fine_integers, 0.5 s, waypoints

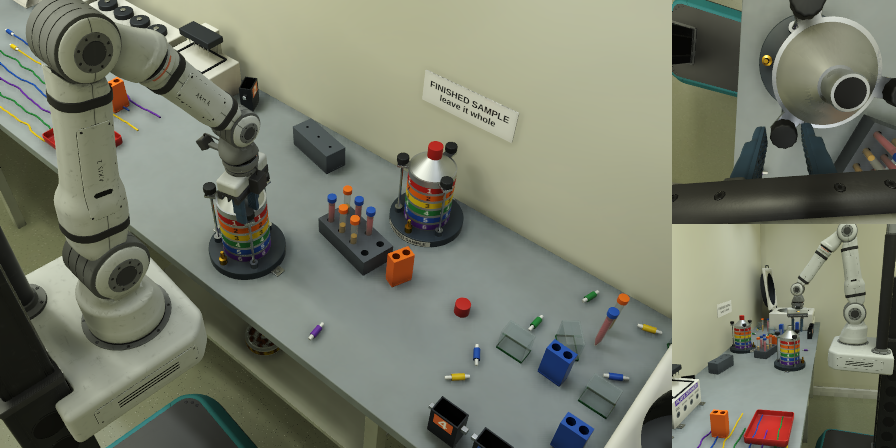R 364 21 195, 1 0 -100, 93 36 1, 34. Base. Camera -170 -842 1203, 46 51 -72, 75 -67 0
36375,2090,19457,17784,25793,49,3448,0,0,0

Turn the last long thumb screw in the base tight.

36360,2085,19439,2762,31167,135,1848,7,0,1
